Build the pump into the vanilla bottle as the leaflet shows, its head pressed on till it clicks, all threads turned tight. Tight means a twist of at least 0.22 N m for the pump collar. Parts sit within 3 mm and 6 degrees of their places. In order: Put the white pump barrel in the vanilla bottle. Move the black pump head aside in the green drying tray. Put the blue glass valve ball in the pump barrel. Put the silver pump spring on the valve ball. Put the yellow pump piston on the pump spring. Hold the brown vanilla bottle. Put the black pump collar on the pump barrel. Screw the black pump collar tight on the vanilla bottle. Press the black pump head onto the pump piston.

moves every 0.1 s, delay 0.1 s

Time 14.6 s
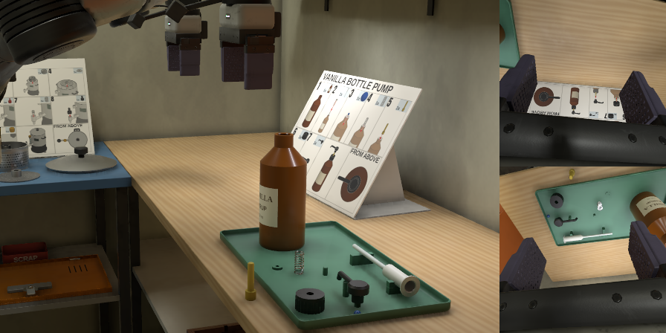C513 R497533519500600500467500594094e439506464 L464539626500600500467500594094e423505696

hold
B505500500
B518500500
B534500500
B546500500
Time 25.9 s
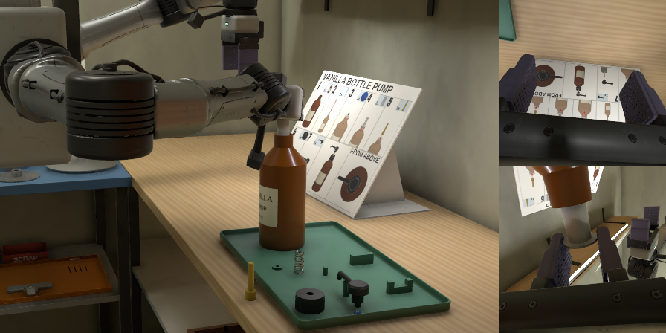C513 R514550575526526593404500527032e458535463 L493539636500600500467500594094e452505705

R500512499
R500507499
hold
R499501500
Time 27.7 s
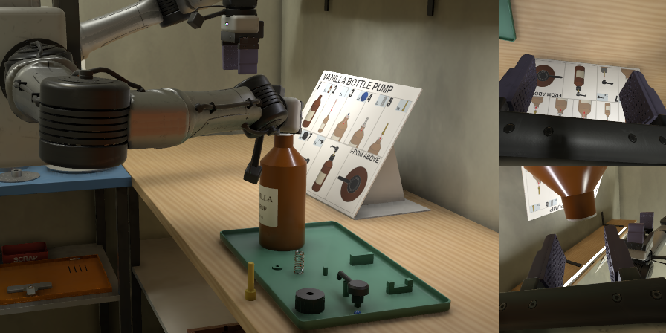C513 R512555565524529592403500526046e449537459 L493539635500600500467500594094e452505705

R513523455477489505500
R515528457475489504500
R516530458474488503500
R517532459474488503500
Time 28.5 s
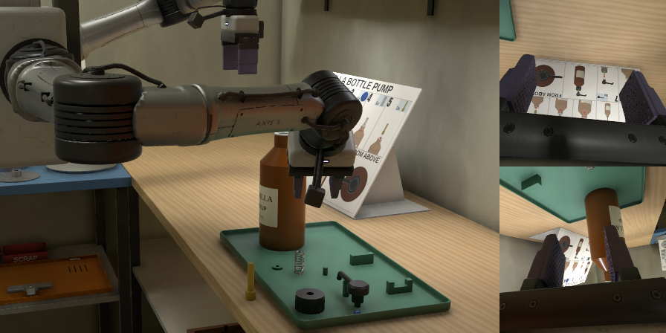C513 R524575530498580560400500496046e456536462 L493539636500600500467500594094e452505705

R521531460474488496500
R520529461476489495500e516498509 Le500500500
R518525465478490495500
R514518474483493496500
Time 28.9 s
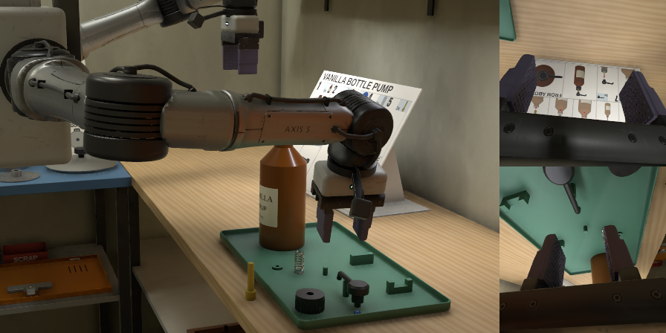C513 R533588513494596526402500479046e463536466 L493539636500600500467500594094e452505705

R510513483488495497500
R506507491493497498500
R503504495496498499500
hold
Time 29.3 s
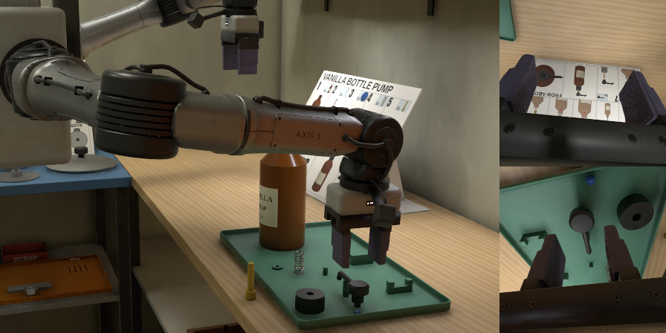C513 R538595503498600504405499470046e466536468 L493539636500600500467500594094e452505705

hold
hold
R500511500
R500522500500500499500
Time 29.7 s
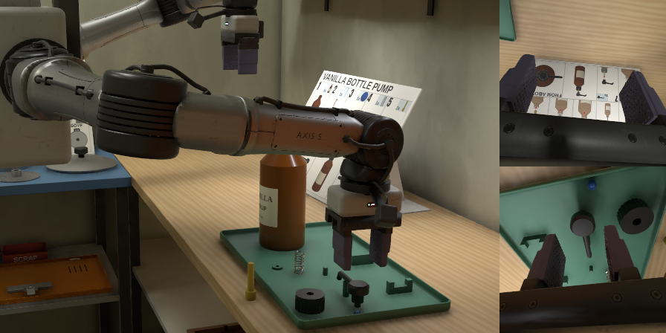C513 R538595503498600502405499469046e466536468 L493539636500600500467500594094e452505705

R500526500
R500522500
R500514500
R500507500
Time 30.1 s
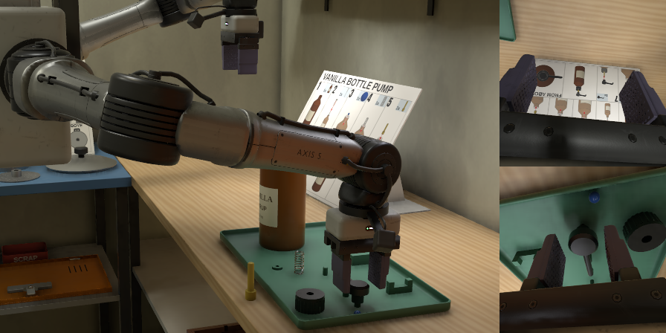C513 R538605503499600502405500469046e467538469 L493539636500600500467500594094e452505705

R500503499
hold
hold
hold
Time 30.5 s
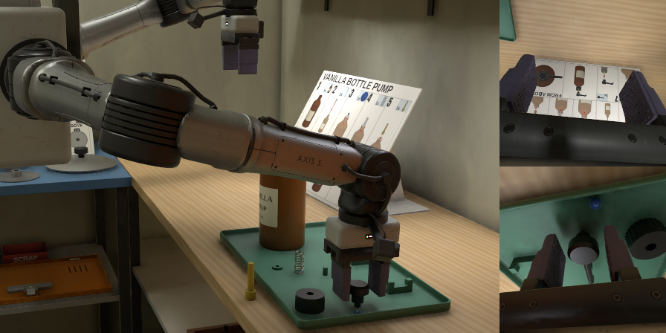C513 R538607503499600502405500469046e467538469 L493539636500600500467500594094e452505705

R500500500500500500460
R500500500500500500460
R500500500500500500460
R500500500500500500460
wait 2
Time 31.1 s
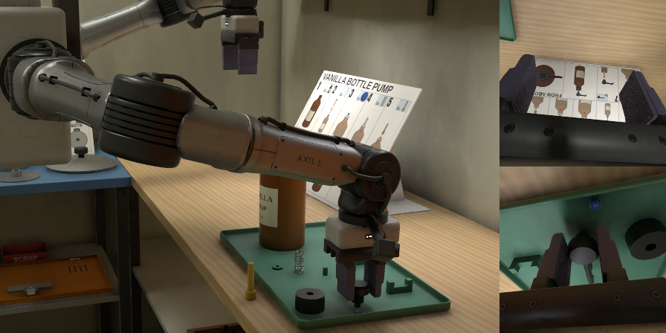C513 R538607503499600502405500469032e467538469 L493539636500600500467500594094e452505705

R500496500
R500488500
R501482506
R502481517499500500500
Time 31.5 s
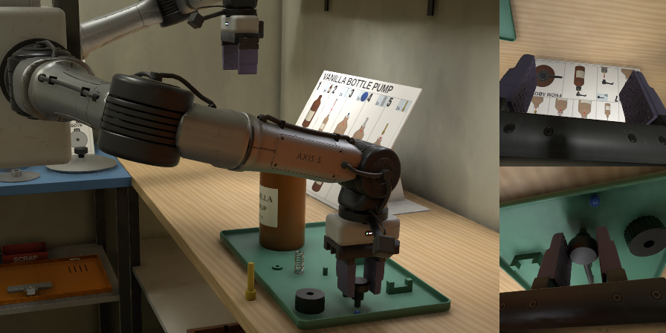C513 R538605503499600502405500469031e467538468 L493539636500600500467500594094e452505705

R504485529
R505493538499500499500e518495512
R504504540e520497514
R503514536499500500500e521500515
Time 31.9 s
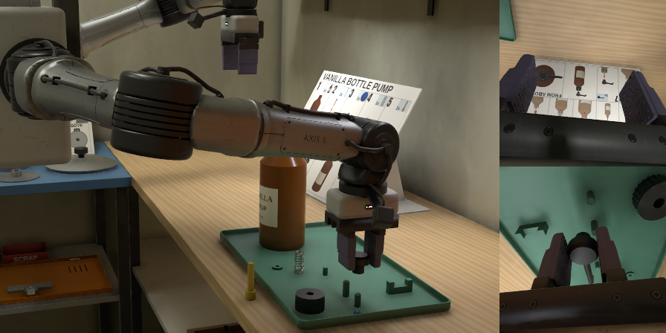C513 R540599513500600501405500469031e471536471 L493539635500600500467500594094e452505705

R502519525
R501519512
R501516502
R500511499
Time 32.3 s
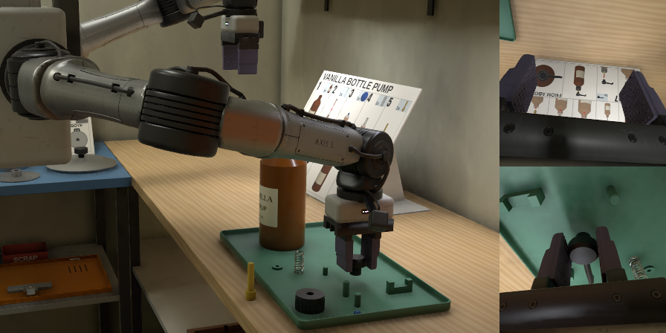C513 R540604524500600500405500469031e478537477 L493539636500600500467500594094e452505705

R500505499
R500502500499500499500
hold
hold
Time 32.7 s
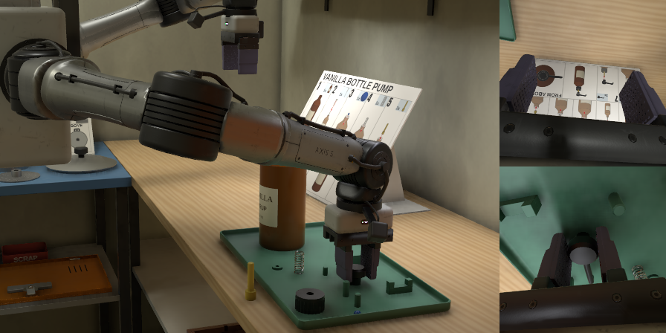C513 R541609524500600499405500469031e478538477 L493539636500600500467500594094e452505705

hold
R500500500500500500510
hold
hold
hold
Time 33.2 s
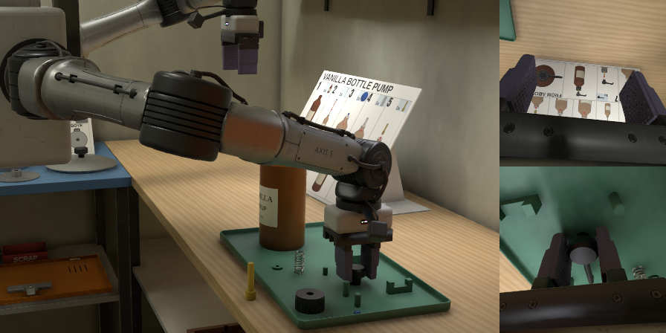C513 R541609524501600499405500469031e478538477 L493539636500600500467500594094e452505705

hold
hold
R500493500
R500481500
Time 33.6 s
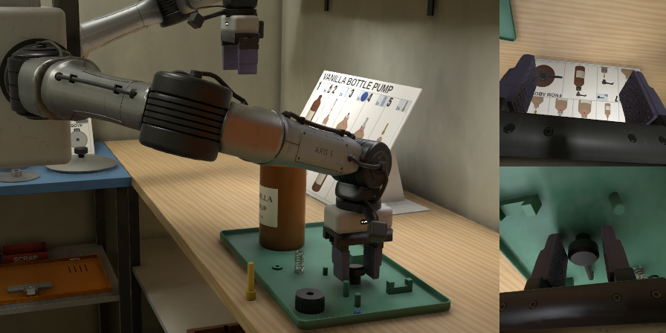C513 R541609524501600499405500469041e478538477 L493539636500600500467500594094e452505705

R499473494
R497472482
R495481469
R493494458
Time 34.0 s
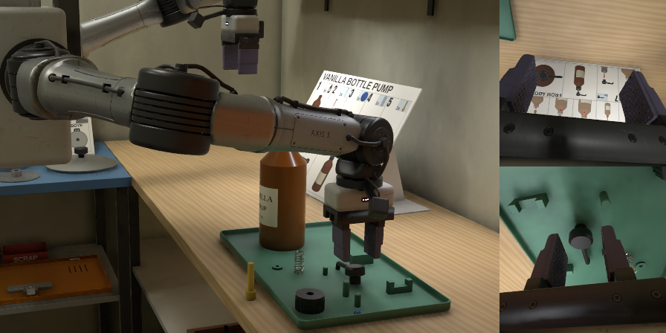C513 R540598519501600499405501469041e475536474 L493539636500600500467500594094e452505705

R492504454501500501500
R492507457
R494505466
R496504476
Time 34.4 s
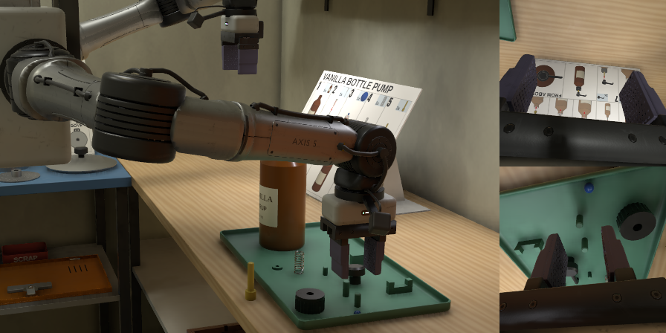C513 R537599501500600500405500469041e465537467 L493539635500600500467500594094e452505705

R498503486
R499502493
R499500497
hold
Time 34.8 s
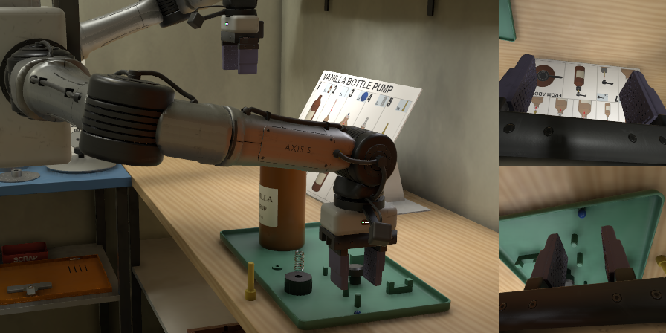C513 R536600496500600500405500469041e462537465 L493539636500600500467500594094e452505705

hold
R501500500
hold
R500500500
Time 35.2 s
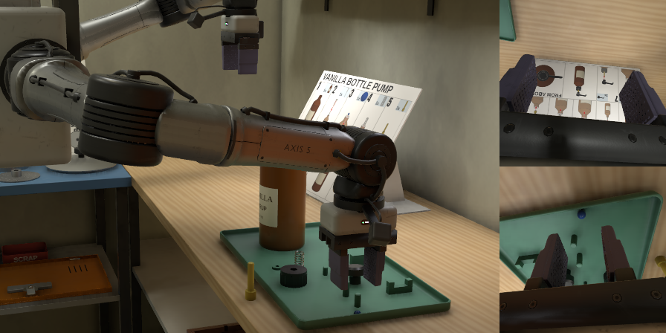C513 R536600495500600500405500469041e462537465 L493539636500600500467500594094e452505705

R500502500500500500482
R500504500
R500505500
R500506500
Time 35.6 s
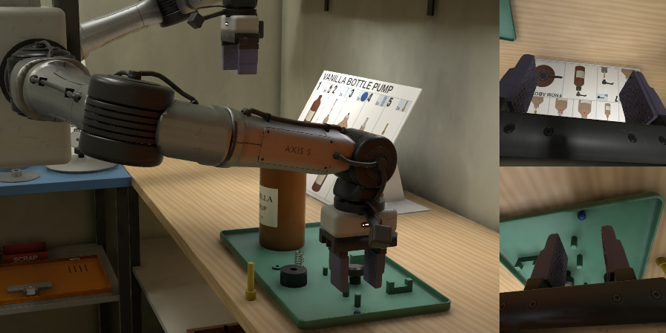C513 R536601495500600500405500469038e462537465 L493539636500600500467500594094e452505705

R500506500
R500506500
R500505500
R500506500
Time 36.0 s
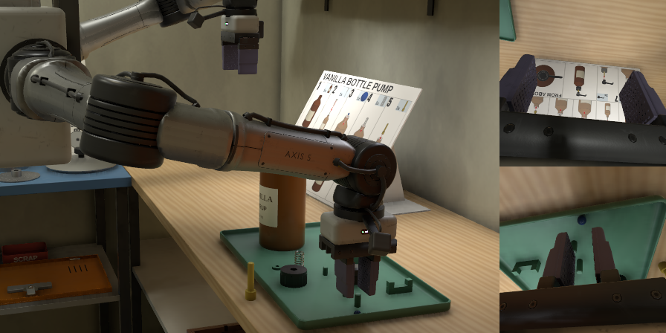C513 R536603495500600500405500469023e462538466 L493539636500600500467500594094e452505705

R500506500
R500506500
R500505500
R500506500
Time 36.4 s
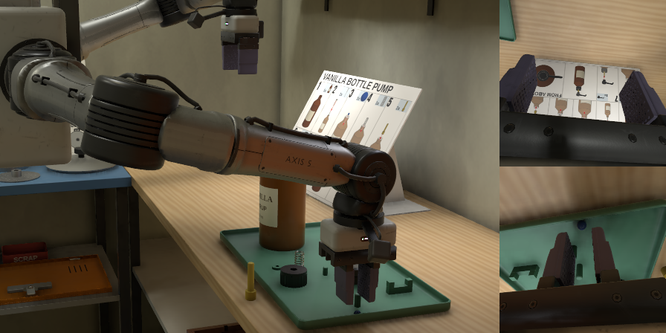C513 R536606495500600500405500469023e463538466 L493539636500600500467500594094e452505705

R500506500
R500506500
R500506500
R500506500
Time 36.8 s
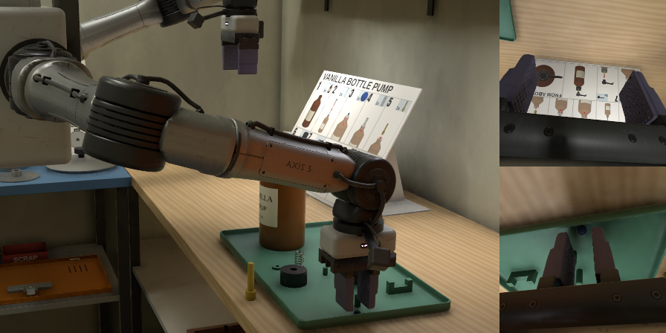C513 R536608496500600500405500469023e463538466 L493539636500600500467500594094e452505705

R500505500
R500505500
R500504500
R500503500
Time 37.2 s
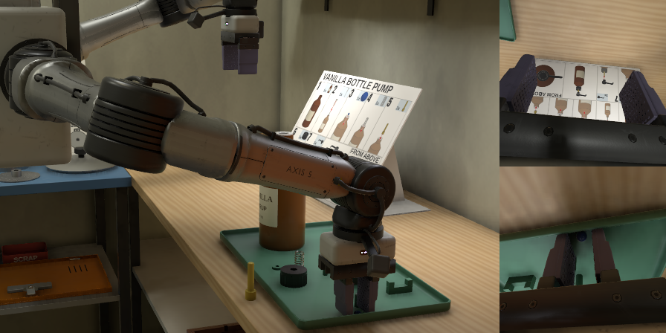C513 R536610495500600500405500469023e464539467 L493539636500600500467500594094e452505705

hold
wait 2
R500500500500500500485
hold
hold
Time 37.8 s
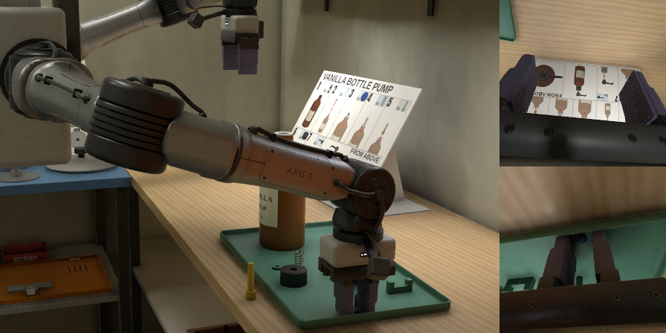C513 R536611495500600500405500469022e464539467 L493539636500600500467500594094e452505705

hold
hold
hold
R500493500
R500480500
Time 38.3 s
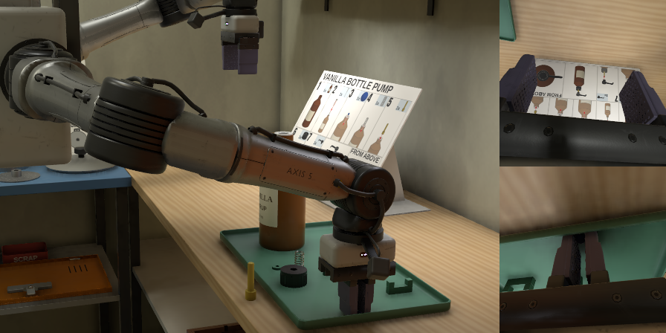C513 R536611495500600500405500469010e464539467 L493539636500600500467500594094e452505705

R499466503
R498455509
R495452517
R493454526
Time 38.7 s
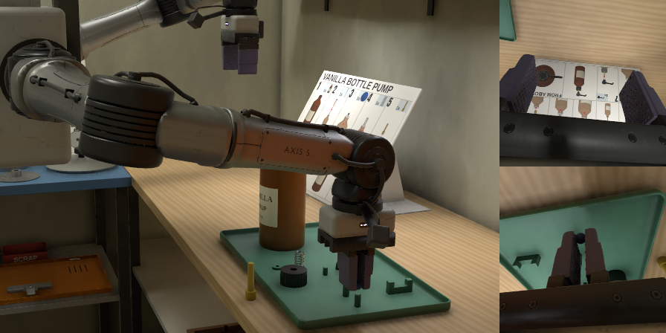C513 R536598497500600500405500469010e462537465 L493539635500600500467500594094e452505705

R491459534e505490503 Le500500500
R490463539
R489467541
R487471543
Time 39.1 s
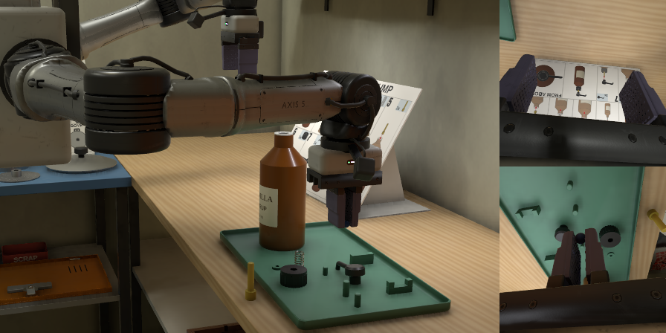C513 R532580510501600500405501469010e463533466 L493539636500600500467500594094e452505705

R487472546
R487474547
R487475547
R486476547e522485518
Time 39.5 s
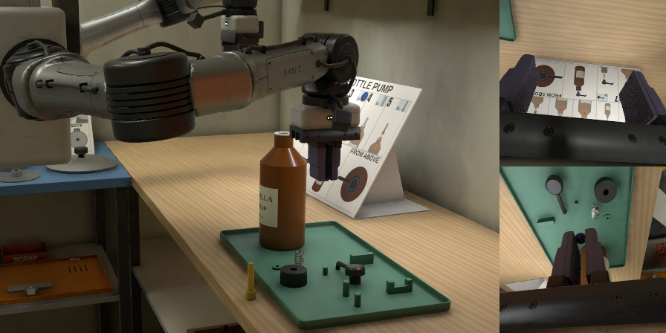C513 R527569527501600500405500469010e470530470 L493539635500600500467500594094e452505705

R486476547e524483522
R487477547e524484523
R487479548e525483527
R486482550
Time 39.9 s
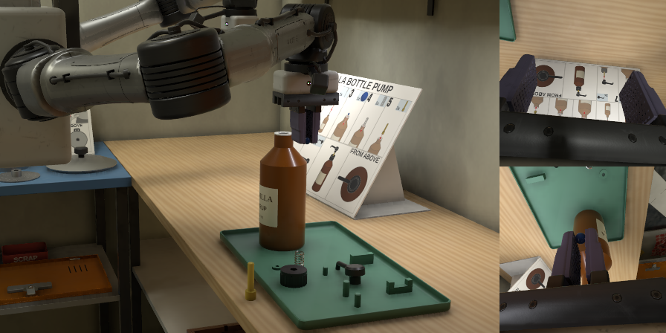C513 R521559547500600500405500469010e479524479 L493539635500600500467500594094e452505705

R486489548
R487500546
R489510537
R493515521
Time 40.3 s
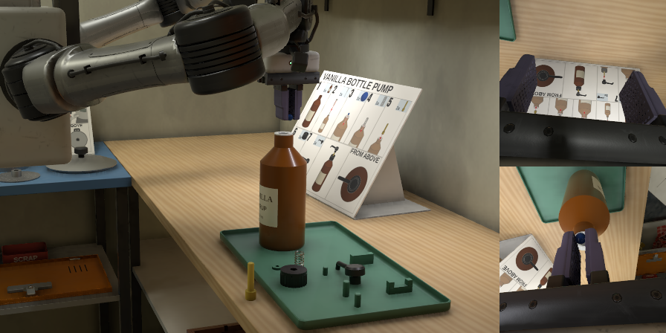C513 R515553567500600500405500469010e490518492 L493539636500600500467500594094e452505705

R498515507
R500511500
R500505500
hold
